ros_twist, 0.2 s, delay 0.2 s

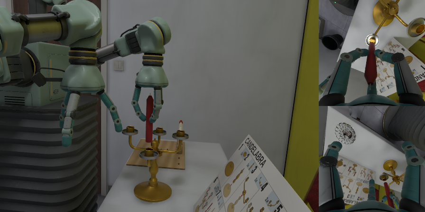R 329 -329 309, 0 0 -100, 0 100 0, 142, tips 0 -82 147, 71 41 147, -71 41 147. L 461 -164 311, -1 -1 -100, 47 88 -2, 16, tips 0 15 146, 15 -8 147, -14 -7 146. Base. Camera 551 -845 464, -9 98 -17, 99 10 4

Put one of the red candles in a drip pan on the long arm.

right_twist: {linear: {x: -0.002, y: -0.001, z: 0.000}, angular: {x: 0.00, y: 0.00, z: 0.00}}
right_gripper: {position: 0.142}
right_thumb: {thumb_x: 0.000, thumb_y: 0.000, thumb_z: 0.000}
right_index: {index_x: 0.000, index_y: 0.000, index_z: 0.000}
right_middle: {middle_x: 0.000, middle_y: 0.000, middle_z: 0.000}
left_twist: {linear: {x: 0.000, y: 0.001, z: -0.005}, angular: {x: 0.00, y: 0.00, z: 0.00}}
left_gripper: {position: 0.001}
left_thumb: {thumb_x: 0.000, thumb_y: 0.000, thumb_z: 0.000}
left_index: {index_x: 0.000, index_y: 0.000, index_z: 0.000}
left_middle: {middle_x: 0.000, middle_y: 0.000, middle_z: 0.000}
cmd_vel: {linear: {x: 0.000, y: 0.000}, angular: {z: 0.00}}
